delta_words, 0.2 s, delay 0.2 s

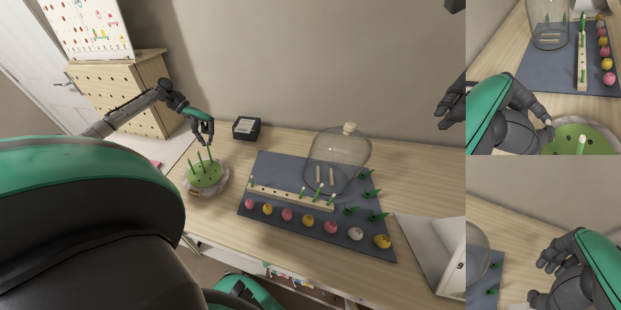R 376 184 253, 0 100 0, 67 0 75, 30, tips 15 24 125, 21 69 126, 4 70 125, -12 70 122, -28 72 109. L -128 347 433, 7 89 -46, -99 1 -14, 0, tips 15 -37 124, 16 -54 125, 6 -45 63, -10 -43 56, -22 -41 51. Base. Head 42 38. Camera 501, -7 69 72, 100 10 0

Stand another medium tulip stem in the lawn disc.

R right 0 close 1t500500500i500500500m500499500r500500500l500500500 L left 11 down 2 away 1 ccw 1 tipleft 1t502486495i503514494m500500501r500500500l501501501 B500500500
